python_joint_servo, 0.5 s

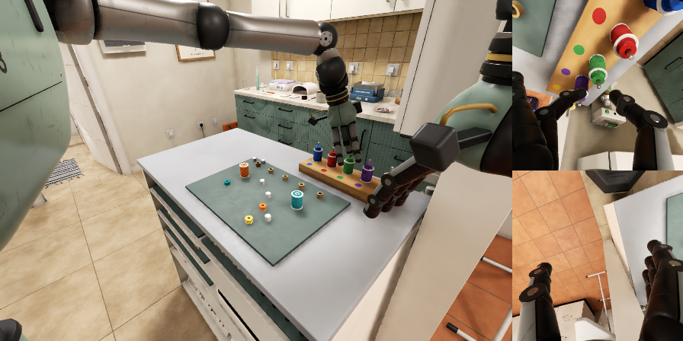R joints 122 40 -119 123 -71 16 80, 446 -191 244, 0 0 -100, 0 100 0, 126, tips 0 -75 145, 23 74 147, 0 74 147, -23 74 147. L joints 83 28 -91 55 -62 1 -20, 742 205 126, 28 -21 -94, 72 69 6, 31, tips 0 25 145, 23 -96 134, 0 -23 147, -23 -96 134. Torso joints 864. Base. Camera 211 -253 422, 36 79 -49, 90 -44 -5
right.servo_j([2.123, 0.698, -2.074, 2.154, -1.234, 0.273, 1.397])
right.gripper.move(0.126)
right.move_thumb(0.000, -0.075, 0.145)
right.move_index(0.023, 0.074, 0.147)
right.move_middle(0.000, 0.074, 0.147)
right.move_ring(-0.023, 0.074, 0.147)
left.servo_j([1.447, 0.487, -1.595, 0.966, -1.087, 0.017, -0.349])
left.gripper.move(0.031)
left.move_thumb(0.000, 0.025, 0.145)
left.move_index(0.023, -0.096, 0.134)
left.move_middle(0.000, -0.023, 0.147)
left.move_ring(-0.023, -0.096, 0.134)
torso.move(0.864)
base.move(0.000, 0.000, 0.000)

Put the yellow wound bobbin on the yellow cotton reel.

right.servo_j([2.120, 0.698, -2.076, 2.152, -1.233, 0.271, 1.395])
left.servo_j([1.423, 0.750, -1.573, 1.488, -1.100, -0.052, -0.265])
left.move_thumb(0.000, 0.026, 0.145)
left.move_index(0.023, -0.102, 0.130)
left.move_ring(-0.023, -0.103, 0.129)
torso.move(0.865)
